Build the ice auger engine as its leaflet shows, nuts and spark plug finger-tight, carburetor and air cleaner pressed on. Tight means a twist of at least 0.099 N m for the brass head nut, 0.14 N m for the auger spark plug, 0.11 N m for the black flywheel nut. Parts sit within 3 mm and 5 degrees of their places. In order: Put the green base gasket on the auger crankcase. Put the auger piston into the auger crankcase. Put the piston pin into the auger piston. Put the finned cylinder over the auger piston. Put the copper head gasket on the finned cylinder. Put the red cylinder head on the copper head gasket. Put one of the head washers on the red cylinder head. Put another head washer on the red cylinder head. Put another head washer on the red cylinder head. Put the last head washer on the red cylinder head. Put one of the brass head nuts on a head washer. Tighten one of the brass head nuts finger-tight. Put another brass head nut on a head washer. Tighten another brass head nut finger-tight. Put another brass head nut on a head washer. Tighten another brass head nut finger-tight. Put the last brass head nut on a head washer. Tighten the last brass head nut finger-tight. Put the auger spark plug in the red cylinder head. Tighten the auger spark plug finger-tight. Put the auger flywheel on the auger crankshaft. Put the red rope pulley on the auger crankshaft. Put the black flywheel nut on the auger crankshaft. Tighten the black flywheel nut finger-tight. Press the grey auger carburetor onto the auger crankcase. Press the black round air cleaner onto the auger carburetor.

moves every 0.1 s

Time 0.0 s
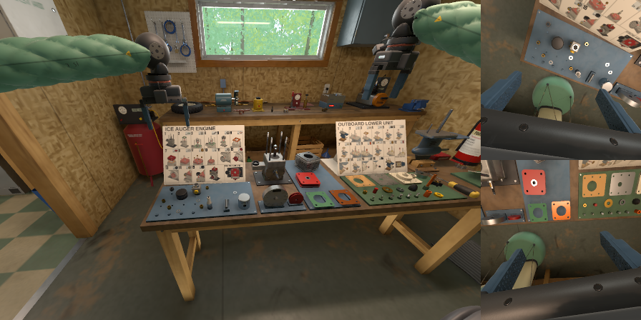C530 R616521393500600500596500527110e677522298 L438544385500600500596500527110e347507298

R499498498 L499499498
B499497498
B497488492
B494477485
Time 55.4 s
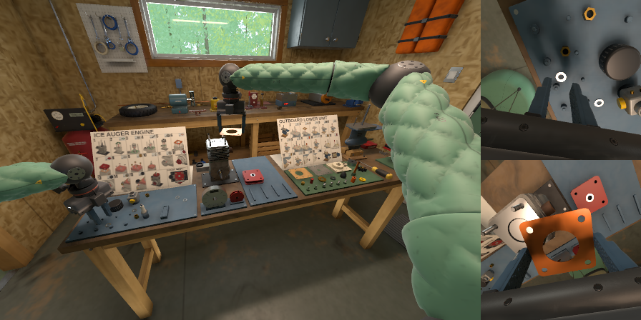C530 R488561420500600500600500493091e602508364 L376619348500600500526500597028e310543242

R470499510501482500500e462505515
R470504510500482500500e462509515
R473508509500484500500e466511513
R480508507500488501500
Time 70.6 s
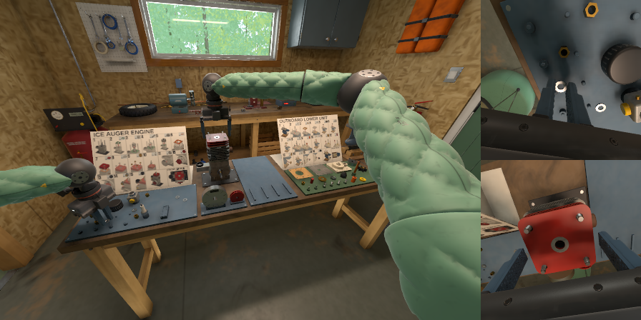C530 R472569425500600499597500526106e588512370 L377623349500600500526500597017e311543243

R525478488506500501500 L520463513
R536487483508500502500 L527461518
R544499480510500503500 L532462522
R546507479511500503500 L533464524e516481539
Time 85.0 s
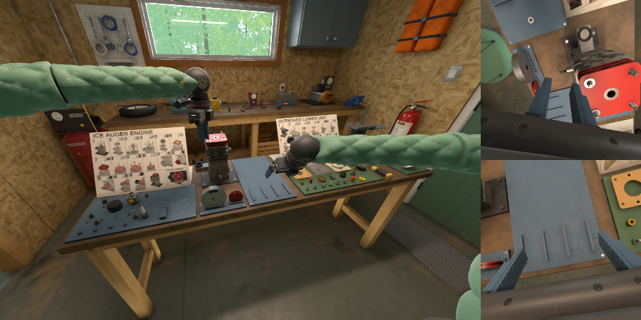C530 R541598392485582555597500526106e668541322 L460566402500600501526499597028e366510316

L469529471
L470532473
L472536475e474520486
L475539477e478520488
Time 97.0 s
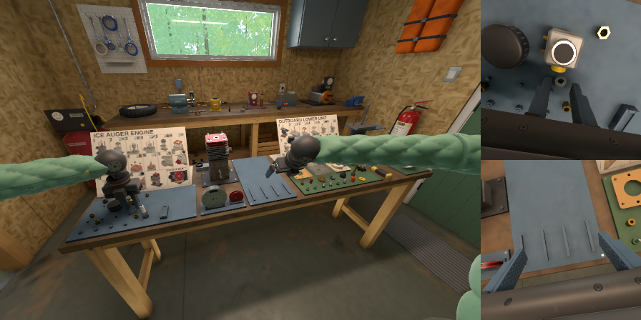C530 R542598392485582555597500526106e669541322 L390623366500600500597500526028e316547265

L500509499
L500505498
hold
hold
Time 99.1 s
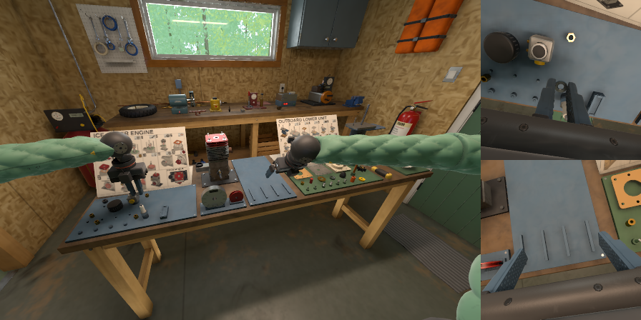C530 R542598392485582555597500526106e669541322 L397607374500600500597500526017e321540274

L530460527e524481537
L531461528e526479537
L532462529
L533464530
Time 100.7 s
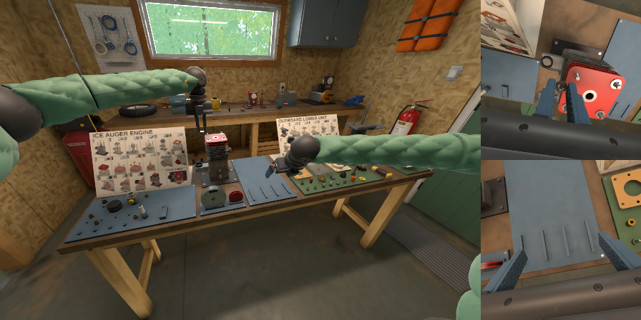C530 R541598392485582555597500526106e668541321 L456564428500600499597500526017e379517327

L512500510
L505500504
hold
L500498499
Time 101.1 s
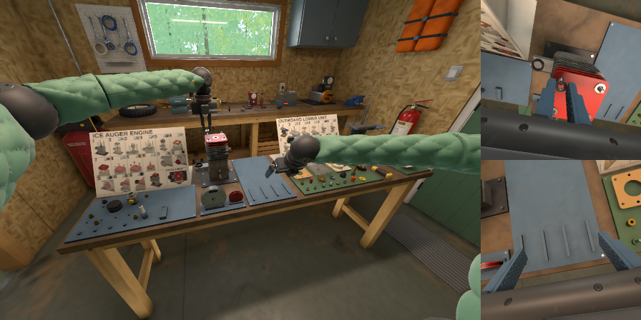C530 R541598392485582555597500526106e668541321 L459564432500600500597500526017e384518329

hold
hold
hold
L498499498
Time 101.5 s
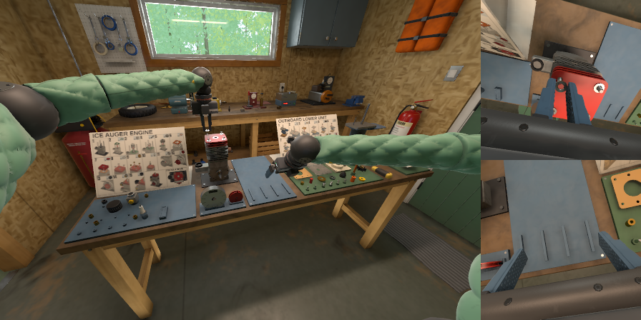C530 R541598392485582555597500526106e668541321 L460564432500600500597500526017e384518329

hold
hold
L499498498
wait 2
L500503498
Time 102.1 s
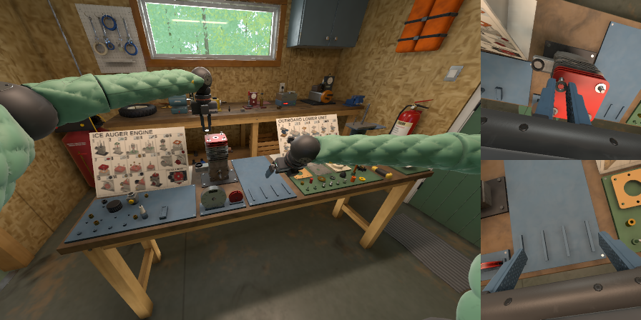C530 R541598392485582555597500526106e668541321 L459564432500600500597500526017e383518329

L500507498
L499509498
L499508499
L499507499
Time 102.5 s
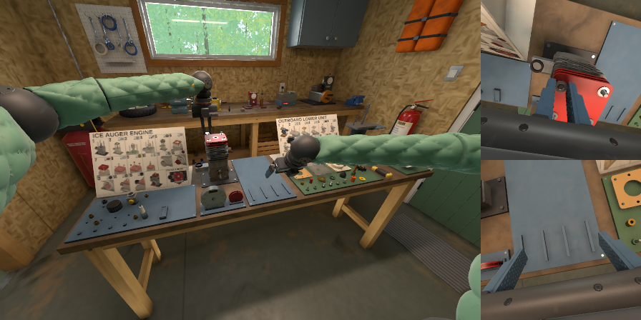C530 R541598392485582555597500526106e668541321 L459568431500600500597500526017e383519330

L499507498
L499504498
hold
hold
L500499498500500500510
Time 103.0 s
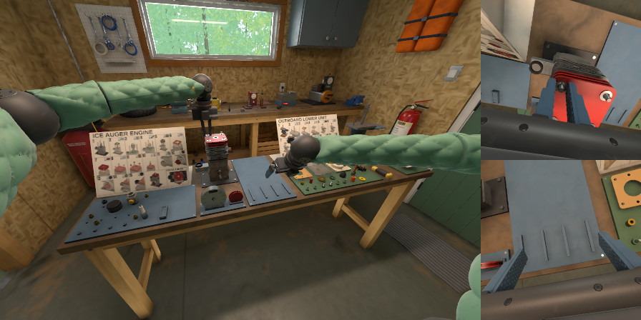C530 R541598392485582555597500526106e668541321 L459570431500600500597500526017e382521330

L500499498500500500508
hold
L499499499
L499494499
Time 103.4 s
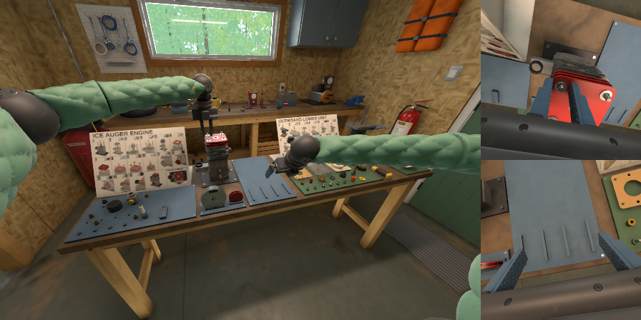C530 R541598392485582555597500526106e668541321 L460570431500600500597500526025e382521330

L498485498
L494476494500496500500
L488473488501490500500
L482479484500485500500
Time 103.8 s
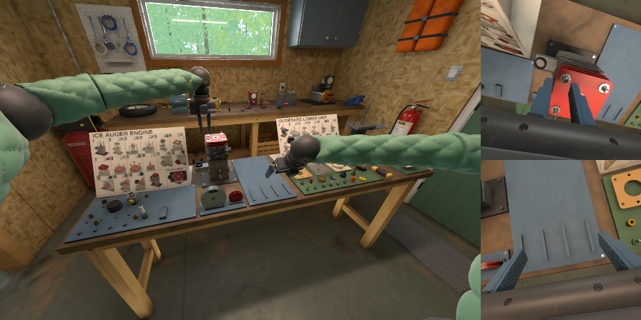C530 R541598392485582555597500526106e668541321 L457562429500600500595500533025e380517327

L478488481500483500500
L477497480500481500500e482497489
L476502480500481500500e481498488
L477503481500481500500e482501489
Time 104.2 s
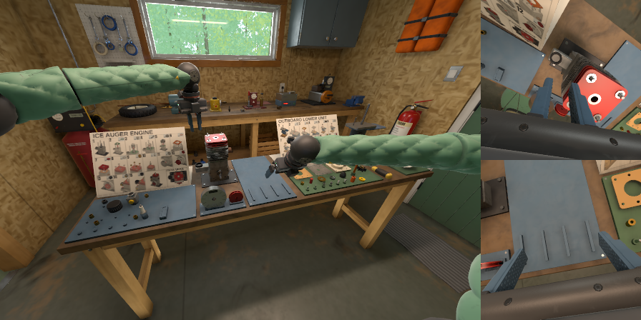C530 R541599392485582555597500526106e668541321 L448560422500600501582500557025e371513320

L478506480500481500500e482504489
L478507480500481499500e481504488
L477508480499482499500
L476509480499482500500
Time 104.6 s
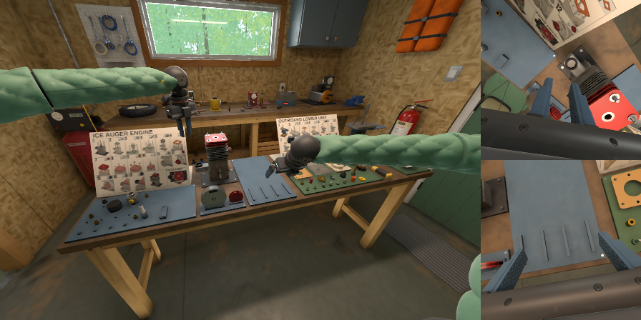C530 R541598392485582555597500526106e668541321 L439564414500600500563500578025e360513313

L478510480500482500500
L478510480500481500500
L477511480500481500500
L477511480500481500500
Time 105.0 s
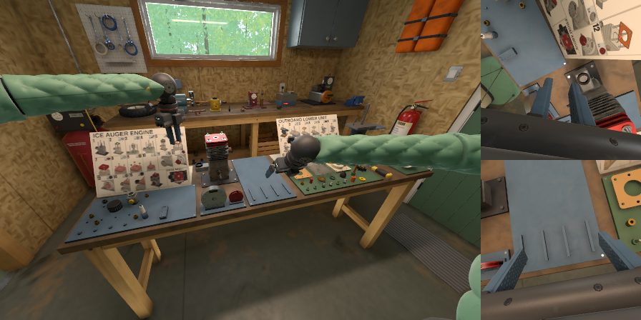C530 R541598392485582555597500526106e668541321 L429569406500600500539500592025e351514305

L477512480500481500500e484504486
L477512480500481500500e485503486
L478513481500482500500e485505486
L477514481500482500500
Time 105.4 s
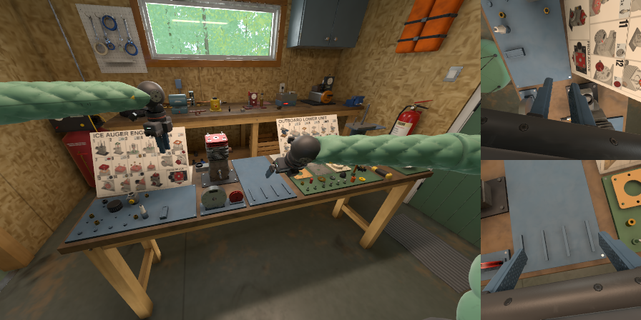C530 R541598392485582555597500526106e668541321 L420575398499600501512499599025e343515297

L477514480499481500500
L477514479499481500500
L478514480500482500500
L477514480500481500500
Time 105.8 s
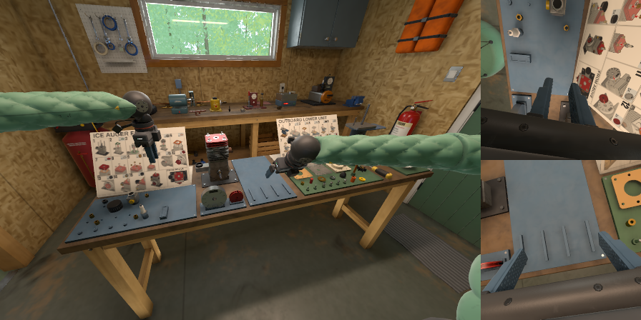C530 R541598392485582555597500526106e669541321 L410582390499600500484500599025e335518288

L477514481500481500500e487506484
L477515480500481500500
L478515480500482500500
L477515480500482500500
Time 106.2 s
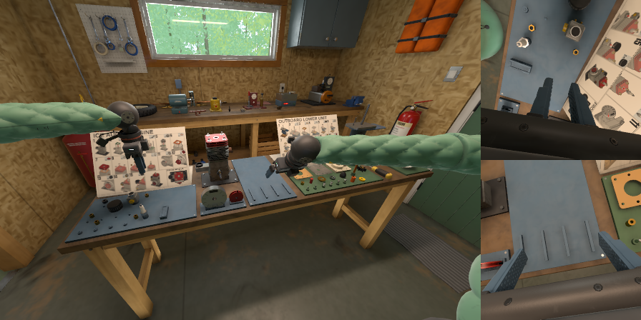C530 R542598392485582555597500526106e669541321 L402588383499600500460500592025e328520279

L477515480500482500500
L477516480500481500500
L478516481500481500500e489508483
L477516481500481500500e489508482
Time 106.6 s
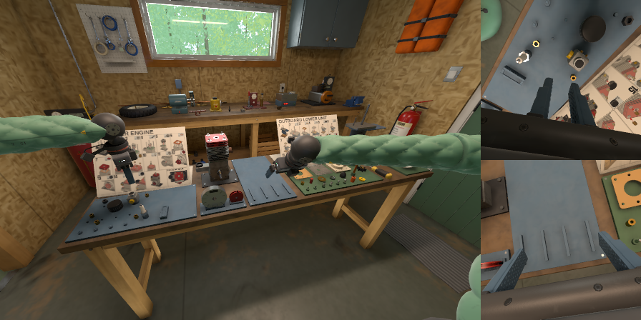C530 R542598392485582555597500526106e669541322 L392596374499600500434500575025e322524269

L478516480500481500500e489510482
L477516480500481500500e489510481
L477516480500482500500e491510483
L477516480500481500500e491511482
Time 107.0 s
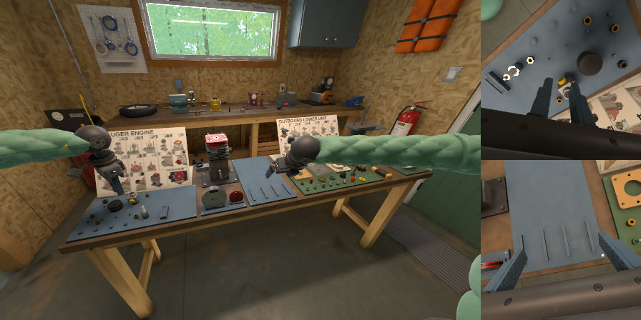C530 R542598392485582555597500526106e669541322 L382603366500600500416500553025e317528259

L478517480500481500500e491512482
L478517480500481500500e491513481
L477517481500481500500e492510481
L478517481500482500500
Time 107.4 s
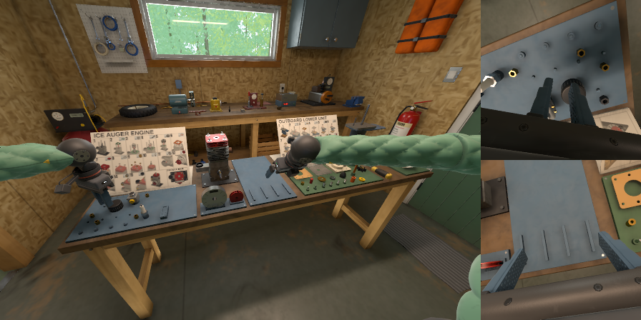C530 R542598393485582555597500526106e669541322 L374610359500600500405500531025e312532249

L479516481500482500500
L481515483500484500500
L486511487500488500500
L491506492500493500500
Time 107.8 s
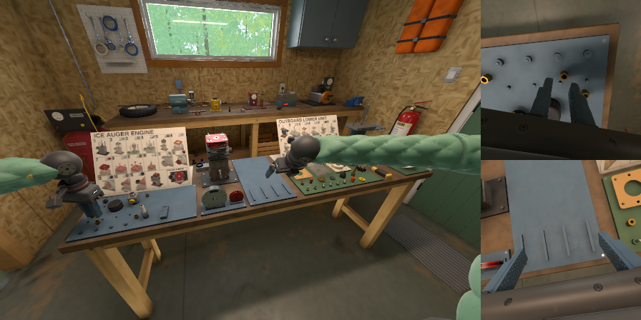C530 R542598393485582555597500526106e669541322 L365618351500600500400500505025e310537240

hold
L500499499
L501499499
hold
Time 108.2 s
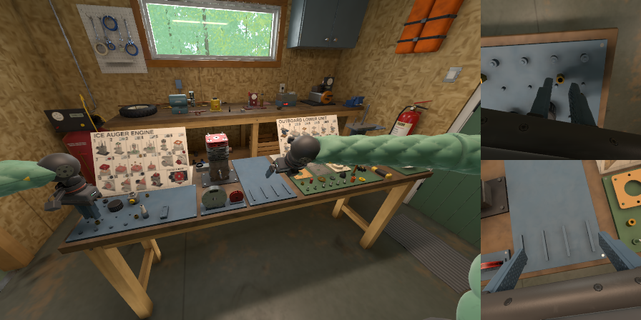C530 R542598393485582555597500526106e669541322 L364619350500600500400500503025e309537239

hold
hold
L501498500
hold
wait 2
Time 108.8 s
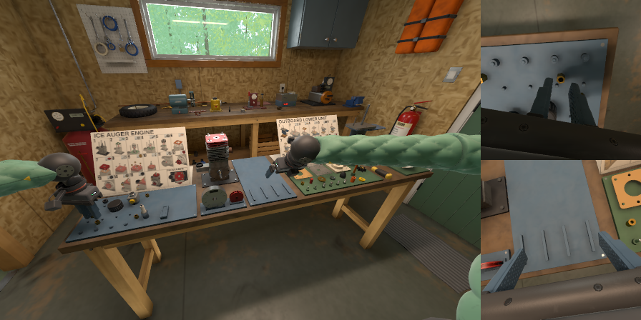C530 R542598393485582555597500526106e669541322 L364618351500600500400500503025e309537239

L500507499500499500500
L501515499500498500500
L501517499
L500514500
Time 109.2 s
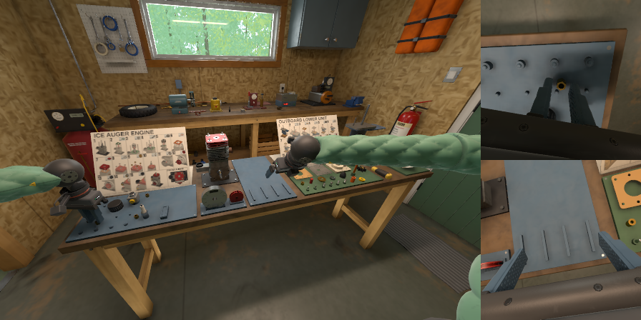C530 R542598393485582555597500526106e669541322 L364624351500600500400500501025e309539240

L500509500
L500504499
hold
hold
L500499499500499500482
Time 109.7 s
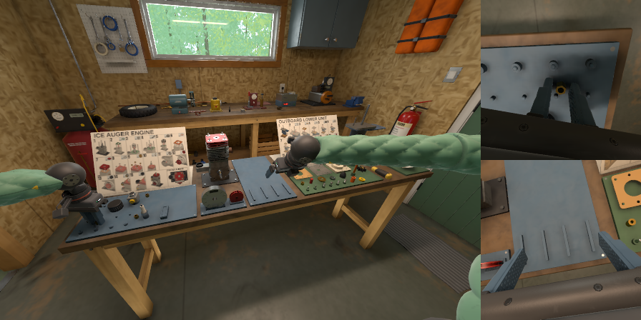C530 R542598393485582555597500526106e669541322 L364627351500600500400500501025e309540241

hold
hold
hold
hold
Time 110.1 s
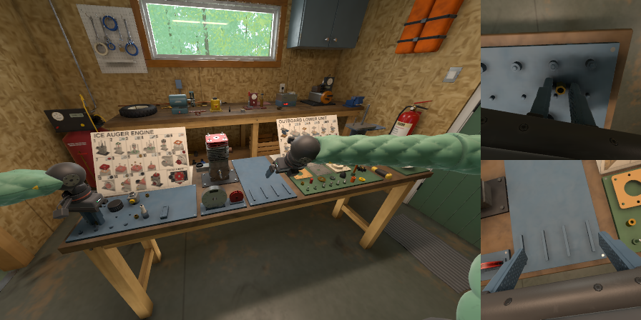C530 R542598393485582555597500526106e669541322 L364627351500600500400500500024e309540241

hold
hold
hold
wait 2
L501489500e502492505
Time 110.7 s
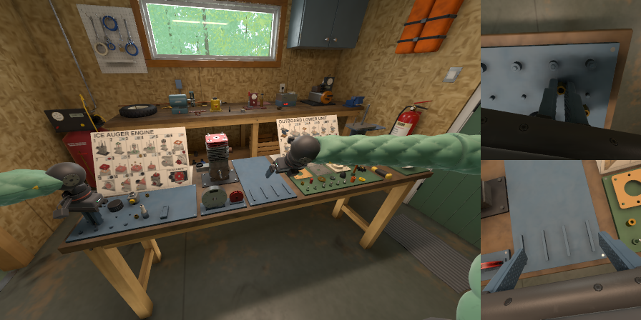C530 R542598393485582555597500526106e669541322 L364627351500600499400500500012e309540241

L503479501e503489506
L508472504500497501500
L514469507500493501500
L522464513500489500500
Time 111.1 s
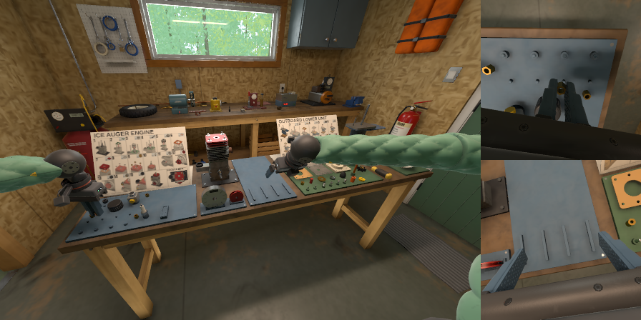C530 R542598393485582555597500526106e669541322 L368615353500600500400499493012e311535243

L530461519500485500500
L534463521500483500500e515477537
L536464522500483500500e517476538
L537465523500482500500e519477539
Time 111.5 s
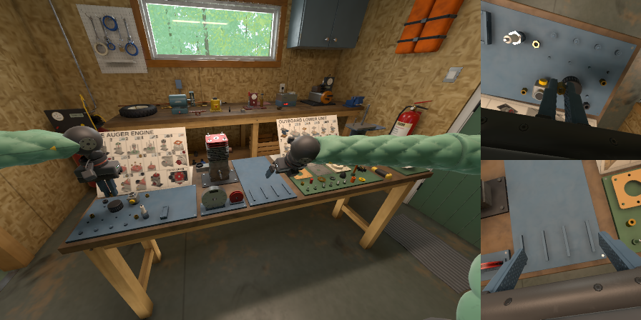C530 R542599393485582555597500526106e669541322 L381601361500600500404499472012e316526255

L539467523500481500500e522478541
L538470523500481500500e523479539
L538471523500481499500e524480538
L537472523500482499500e525481537
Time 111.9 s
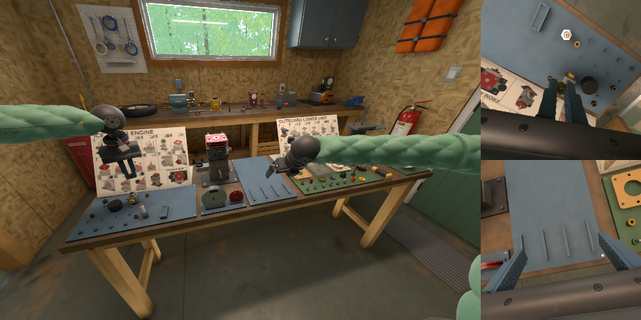C530 R542598392485582555597500526106e669541322 L397588372500600499416499446012e324516270

L538473523501481500500e527481537
L537475523501481500500e529482536
L536476522500482500500e530483535
L537477523500481500500e532484535
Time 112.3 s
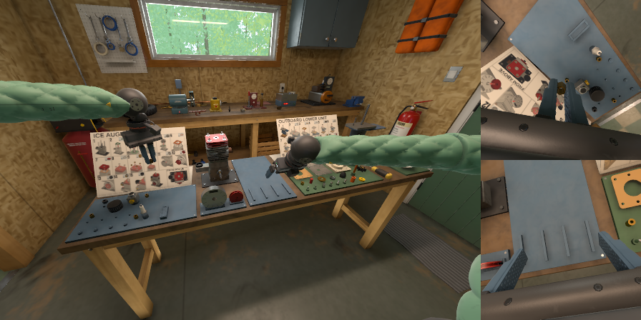C530 R542599392485582555597500526106e669541322 L415577384500600499436499423012e336507283

L538479523500481500500e534485535
L538480523501481500500e535486533
L537481523501481500500e536487532
L537483523500481499500e536489531
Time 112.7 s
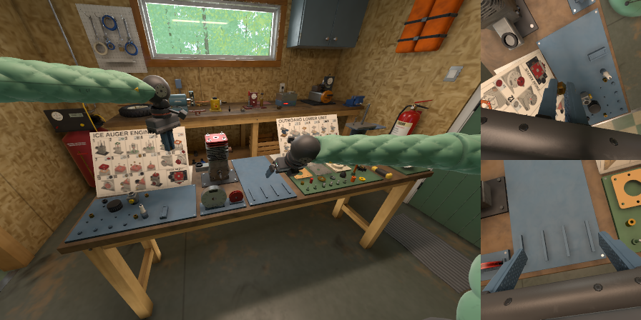C530 R541598392485582555597500526106e668541321 L429569393500600499458499409012e349499295

L537485523500482499500
L537487523501482500500
L536489522501481500500
L536491522500481500500
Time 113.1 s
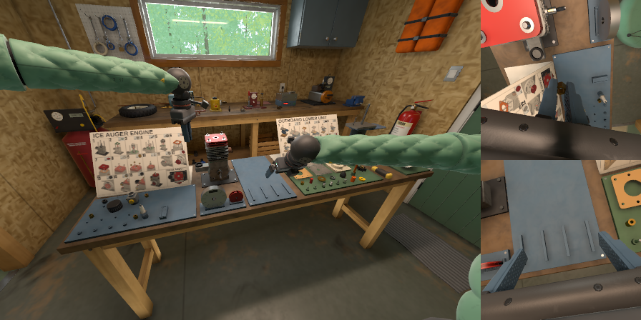C530 R541598392485582555597500526106e668541321 L447564404500600499488499401012e364494306

L536493522500482500500
L535496521501483500500
L530499518501485500500
L522500513500489500500
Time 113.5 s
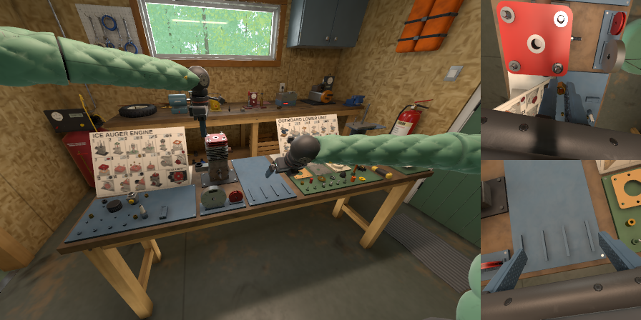C530 R541598392485582555597500526106e668541321 L460563413500600499510499401012e379492315

L514500508500492500500
L506499503
L501498500501499499500
hold
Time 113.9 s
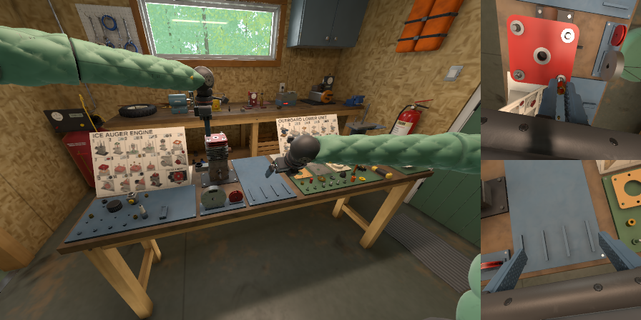C530 R541598392485582555597500526106e668541322 L464563415500600500517500402012e383492318

hold
hold
hold
L499498498
hold
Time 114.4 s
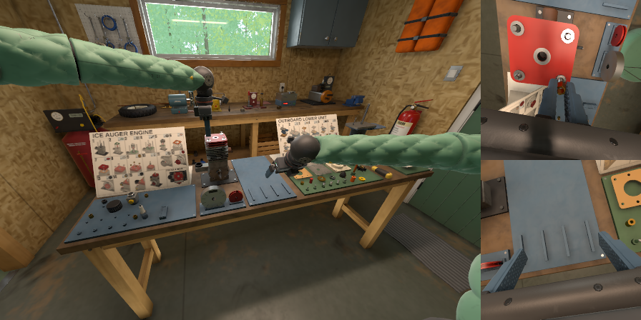C530 R541598392485582555597500526106e668541321 L464563415501600500517500401012e383492318

hold
L499499498
hold
hold
L499502498
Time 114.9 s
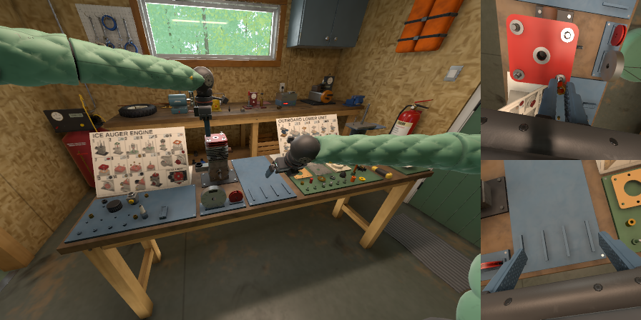C530 R541598392485582555597500526106e668541321 L464563415501600500517500401012e383492317

L499505498500500501500
L499506499
L500505499
L499504498
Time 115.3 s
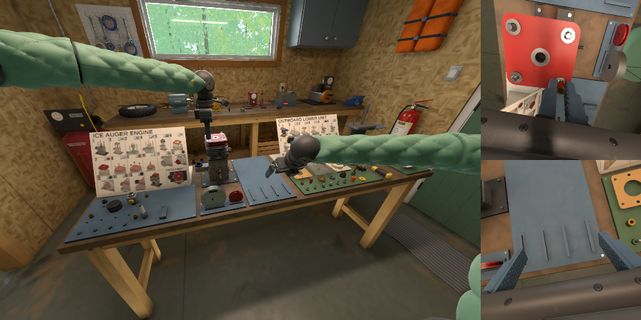C530 R541598392485582555597500526106e668541321 L464566415500600500517500401012e383493318

L499504498500504500500
L499502498500523499500e501512508
L499500498500544499500
L499499498500554500500
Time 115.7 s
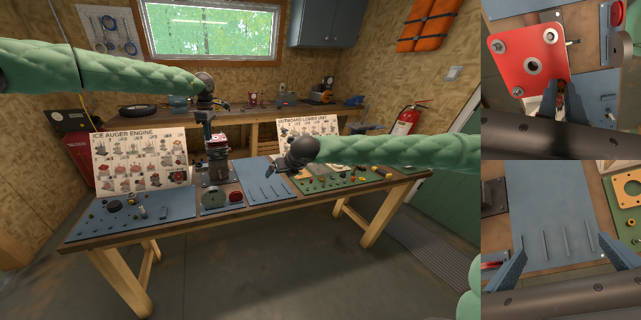C530 R541599392485582555597500526106e668541321 L464568415500600500475500403012e381496319

L499499498500557500500
L499499498500557500500
L499499498500557500500
L499499498500557499500e499521509
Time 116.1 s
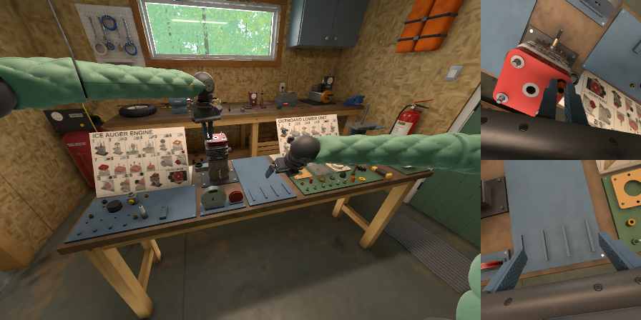C530 R541599392485582555597500526106e668541321 L464568415500600500411500455012e378505321

L499499498500555499500
L499499498500555500500
L499499498500556500500
L499499498500556500500
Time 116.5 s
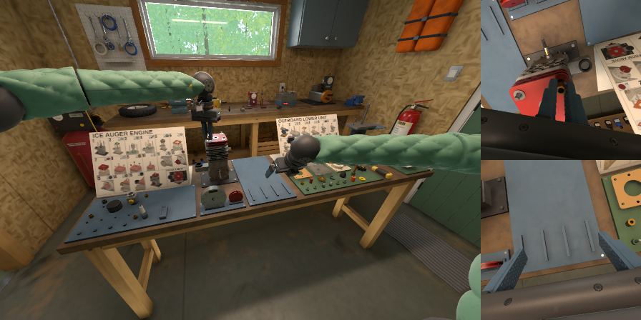C530 R541598392485582555597500526106e668541321 L464568415500600500407500536012e376511323

L499499499500557500500e502518508
L499499499500556499500
L499499499500557500500
L499499499500557500500e504517508
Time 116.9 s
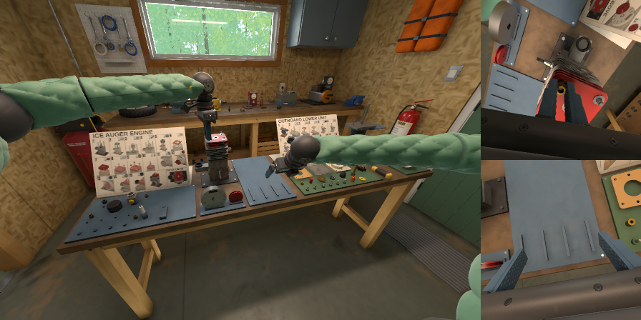C530 R541598392485582555597500526106e668541321 L464568415500600500464500593012e374517324

L499499499500556499500
L499499499500556500500
L499499499500557500500e505514507
L500499498500557500500
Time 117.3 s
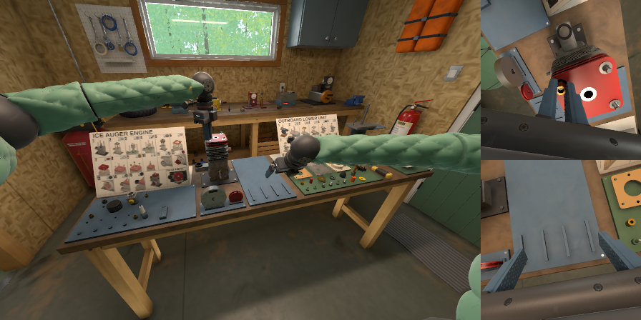C530 R541598392485582555597500526106e668541321 L464568415500600500544500590012e374522326

L500499498500557500500
L500499498500557500500
L500499498500556500500e505512506
L500499498500557500500
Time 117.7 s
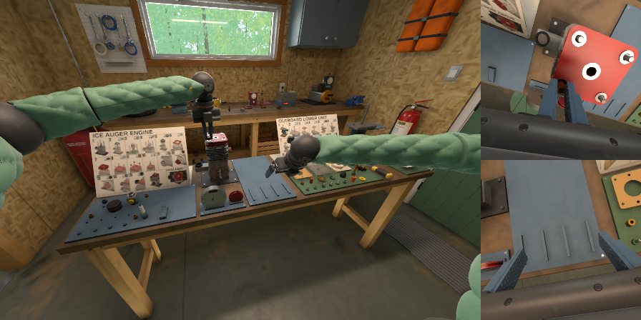C530 R541598392485582555597500526106e668541321 L464568415500600500596500526012e374526326

L499499498500554500500
L499499498500535500500
L499499498499515500500
L499499498499505500500
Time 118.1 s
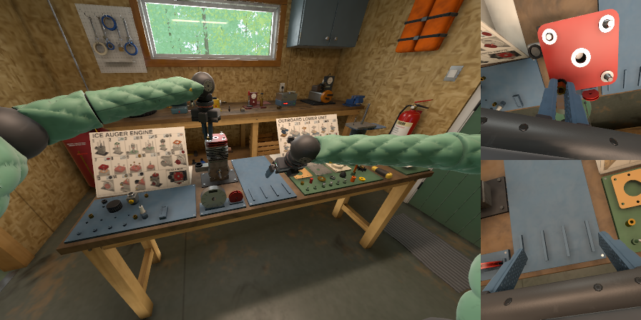C530 R541598392485582555597500526106e668541321 L464568415500600500599500483012e373529327

hold
hold
L499499498500499500510
L499499498500499500509
hold
